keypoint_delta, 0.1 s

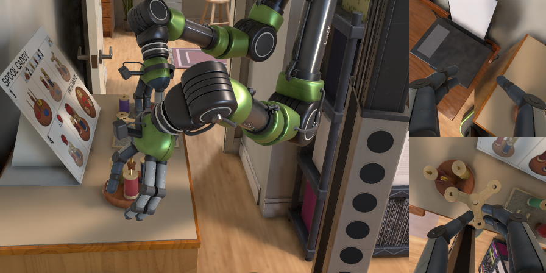R -111 498 1003, -15 99 -4, -53 -4 85, 13, tips 0 -15 145, 12 15 146, -12 16 147. L -112 471 646, -41 87 -29, -58 0 81, 67, tips 0 43 145, 12 -42 146, -12 -42 146. Base. Camera 1629, 2 47 88, 100 -5 0

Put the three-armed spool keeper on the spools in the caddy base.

R492497440495499508507501486t500508496i500493497m500493498 L500500500498500504503500496t500500500i500500500m500500500 B500500500
